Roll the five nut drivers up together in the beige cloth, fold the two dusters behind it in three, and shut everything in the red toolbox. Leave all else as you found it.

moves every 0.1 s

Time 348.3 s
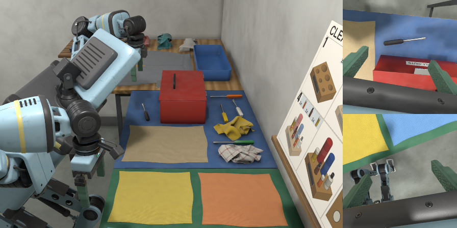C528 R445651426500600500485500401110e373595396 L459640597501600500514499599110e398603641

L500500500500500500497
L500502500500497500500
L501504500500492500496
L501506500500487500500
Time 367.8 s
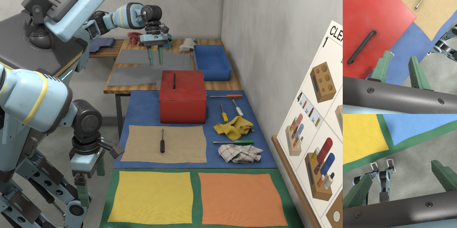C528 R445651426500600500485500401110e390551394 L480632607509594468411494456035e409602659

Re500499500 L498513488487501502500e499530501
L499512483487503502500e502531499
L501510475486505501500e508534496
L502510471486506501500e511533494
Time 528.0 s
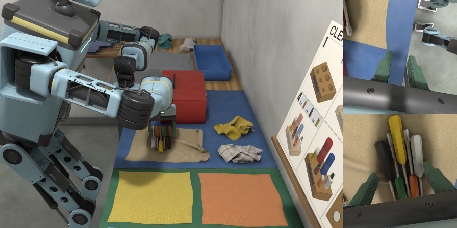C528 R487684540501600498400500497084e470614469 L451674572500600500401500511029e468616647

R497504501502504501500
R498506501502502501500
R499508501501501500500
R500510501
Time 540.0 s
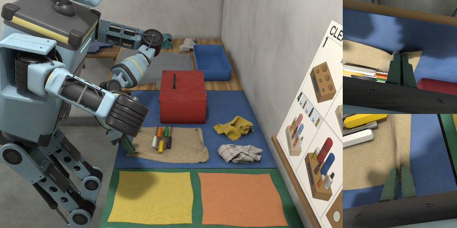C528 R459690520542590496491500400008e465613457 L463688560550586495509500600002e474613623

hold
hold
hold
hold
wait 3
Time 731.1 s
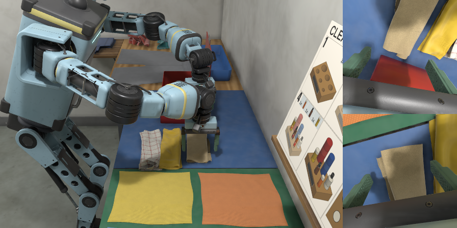C528 R522682513500600500400500504107e462609469 L525662561500600500401500487101e479593621

R500503501 L500503500
R500507501 L500506500
R499510500 L499508500
R499511500e502501502 L499508500
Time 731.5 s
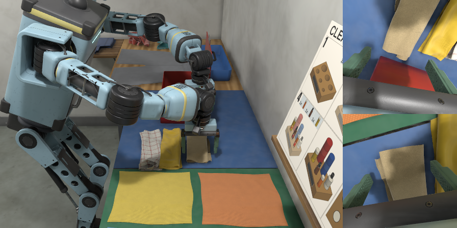C528 R522685513500600500400500504107e462611469 L525664561500600500401500487101e479595621

R499511500 L499509500
R500509501 L499509500
R500508500 L500507500
R500508500 L500506500
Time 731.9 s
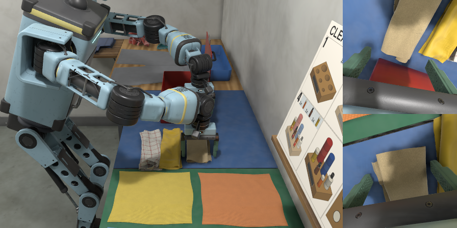C528 R522690513500600500400500504107e463611470 L525668561500600500401500487101e478597620

R500506500 L500505500
R500505501 L499504500
L499503500
hold
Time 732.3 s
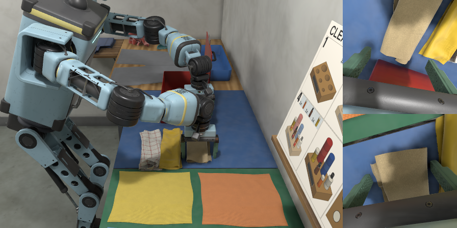C528 R522691513500600500400500504107e463612471 L524669561500600500401500487101e478598620

hold
hold
R500501500500500500493
hold
hold
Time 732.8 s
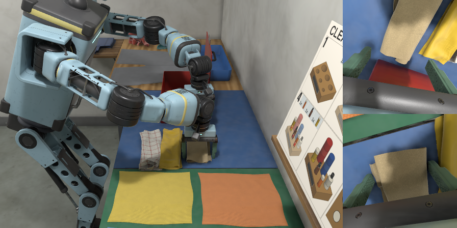C528 R521691513499600500400499504100e463613471 L524669561500600500401500487101e478598620

hold
R500500500500500499492
hold
R499501500500501500490
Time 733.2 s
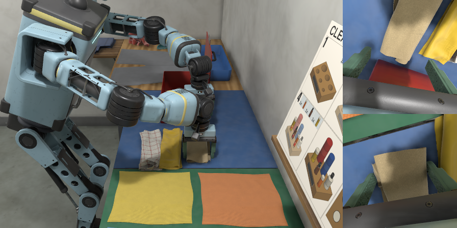C528 R521691513500600500400500504086e463612471 L524669561500600500401500487101e478598620

R499501500500501500490
R499501500500500499494
R498501500
R499501499500500500490
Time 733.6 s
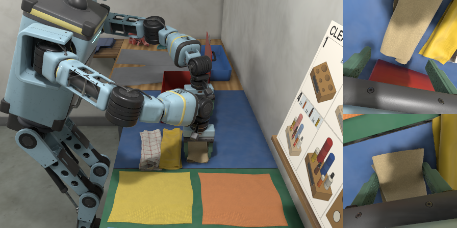C528 R520691513500600500400500504070e462612470 L524669561500600500401500487101e478598620

R499501499
hold
R500500500500500499492
hold
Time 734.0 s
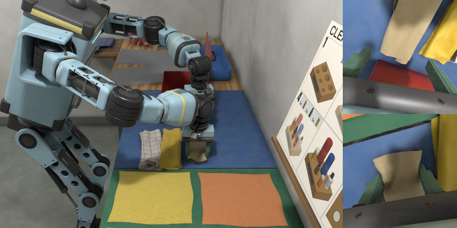C528 R520691513500600500400500504060e462612470 L524669561500600500401500487101e478598620

hold
R500501500500500500493
hold
R501501500500500500492
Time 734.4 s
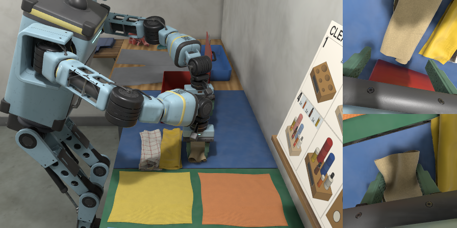C528 R520691513500600500400500504048e462612470 L524669561500600500401500487101e478598620

hold
hold
hold
R501500500500500499492
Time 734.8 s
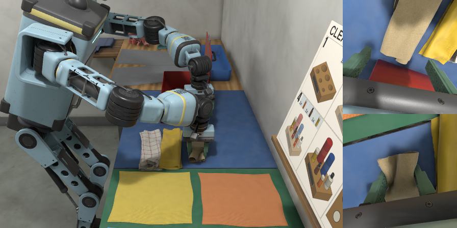C528 R520691513500600500400500504040e462613470 L524669561500600500401500487101e478598620

hold
R500501499
hold
hold
R500501499499500500492
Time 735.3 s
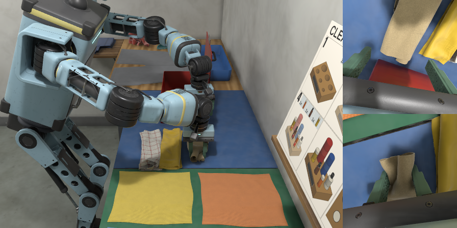C528 R520691513500600501400500504033e462612470 L524669561500600500401500487101e478598620

hold
R501501500500500500500
R501501500500500500492
hold
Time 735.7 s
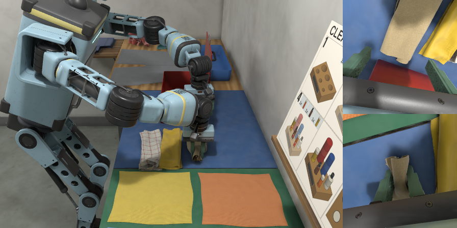C528 R520691513500600500400500504024e462612470 L524669561500600500401500487101e478598620

R501501500500500500492
hold
hold
R500500500500500499493
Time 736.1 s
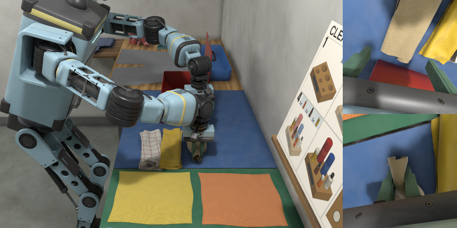C528 R520691513500600500400500504011e462613470 L524669561500600500401500487101e478598620

hold
R500501500
hold
R500501500500500500495
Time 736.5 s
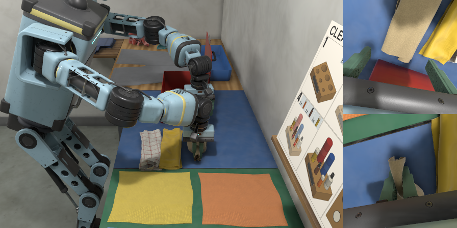C528 R520691513500600500400500504009e462612470 L524669561500600500401500487101e478598620

hold
hold
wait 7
R500500500500496500500 L500501500
R500500500500492500500 L500502500
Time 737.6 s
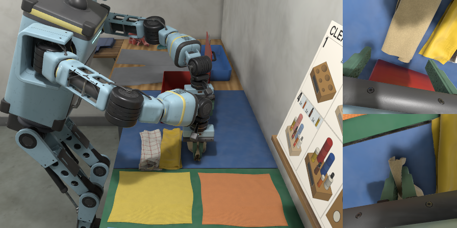C528 R520691513500600500400500502009e462612470 L524670561500600500401500487101e478598620

R500500500500489501500 L500504500
R500500500500488501500 L500504500500499500500
R500500500499486500500 L499504500
R500500500499485500500 L499504500500499500497
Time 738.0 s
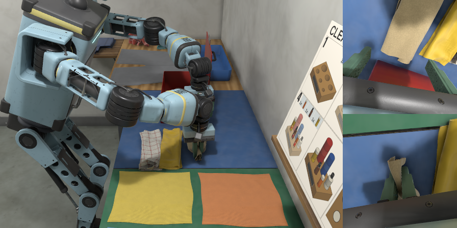C528 R520691513500600500401500487008e462612470 L524671561500600500401500486101e478599620

R500500500500485500500 L500505500
R500500500500486500500 L500506500
R500500500500486500500 L500509499
R500499500500487500500 L499512500
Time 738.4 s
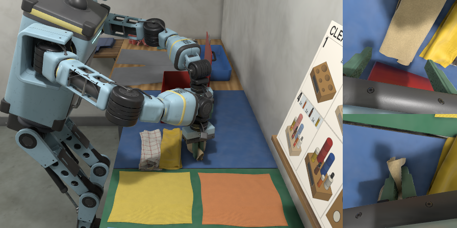C528 R520691513500600500406500466008e462612470 L524673561500600500401500486098e478600620

R500500500500491500500 L499515500
R500500499500495500500 L500516500
L500516499
R500500500 L500517500
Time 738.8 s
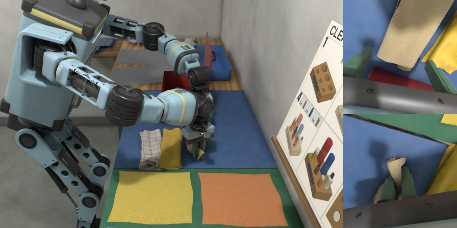C528 R520691513500600500411500455008e462612470 L524681561499600500401499486098e477605618

L500515500
L500514500
L500512500
L500510500
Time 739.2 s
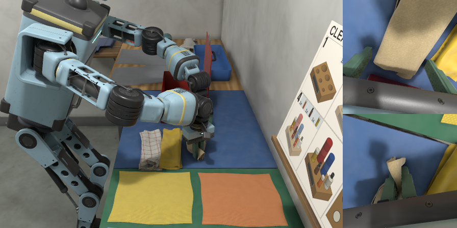C528 R520691513500600500411500455008e462612470 L524687561499600500401499486098e476609616

L500508500
L500506500
L500504500
hold
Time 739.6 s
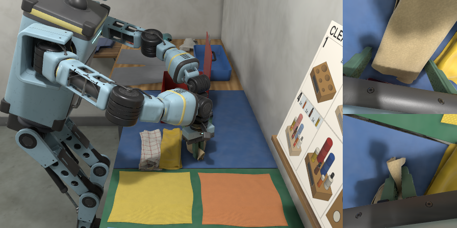C528 R520691513500600500411500455008e462612470 L524689561500600500401500486098e475611615

hold
L500501500500499500494
hold
hold
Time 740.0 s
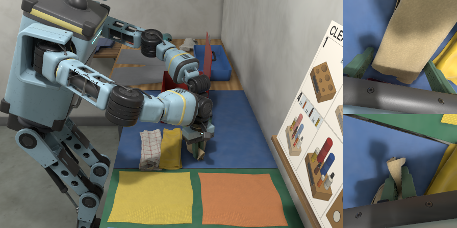C528 R520691513500600500411500455008e462612470 L524689561499600500401499485092e475611615

hold
L500501500500500500494
hold
hold
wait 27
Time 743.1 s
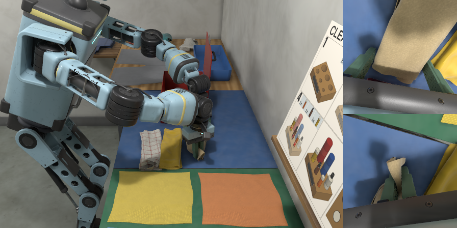C528 R520691513500600500411500455008e462612470 L524689561499600500401499485086e475611615

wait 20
L500501500500500499491
hold
hold
hold
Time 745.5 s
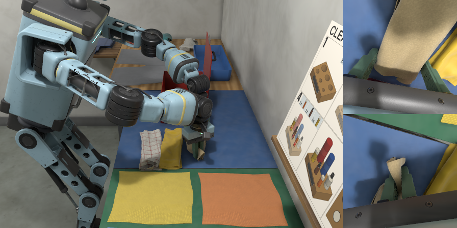C528 R520691513500600500411500455008e462612470 L524689561500600500401500485078e475610615

L500501500500500500495
hold
hold
L501501500500500500494
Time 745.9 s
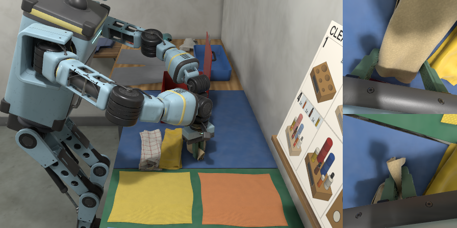C528 R520691513500600500411500455008e462612470 L524689561500600500401500485073e475610615

hold
hold
hold
L500501501500500499493
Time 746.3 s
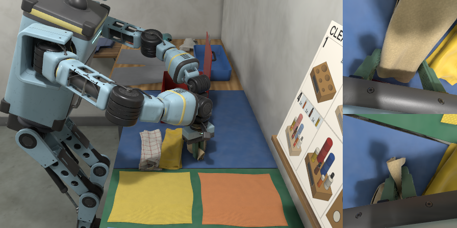C528 R520691513500600500411500455008e462612470 L524689561499600500401499485067e475611615

hold
hold
L501501500
L501501500500500500494
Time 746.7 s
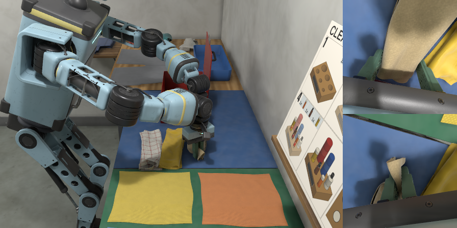C528 R520691513500600500411500455008e462612470 L524689561500600500401500485060e475610615

hold
hold
hold
L500501500501500499494
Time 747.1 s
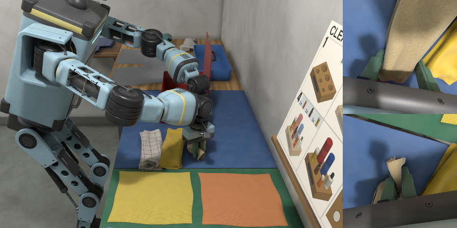C528 R520691513500600500411500455008e462612470 L524689561499600500401499485050e475611615

hold
hold
hold
L501501500500500500493
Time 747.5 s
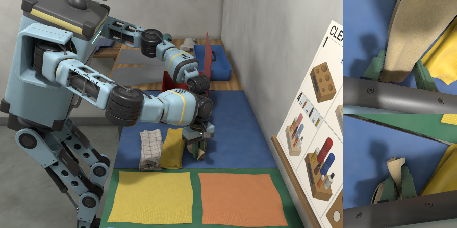C528 R520691513500600500411500455008e462612470 L524689561500600500401500485044e475610615

hold
L500501500
hold
L500501500500500500494
